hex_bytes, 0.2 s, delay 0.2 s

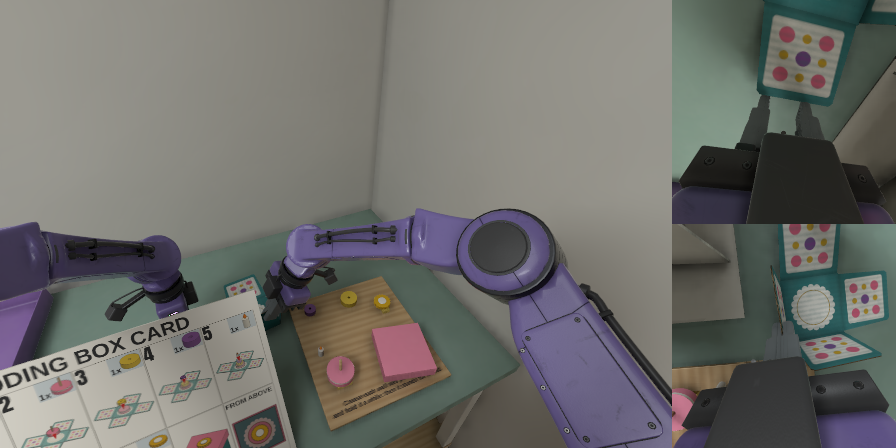R -144 565 420, -47 88 -5, -48 -21 85, 1. L -332 592 401, -1 100 0, 50 0 -86, 34. Base. Camera 641, 0 60 80, 100 0 0

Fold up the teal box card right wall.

800800800800800800FFF8E7803764800800800A20800800800
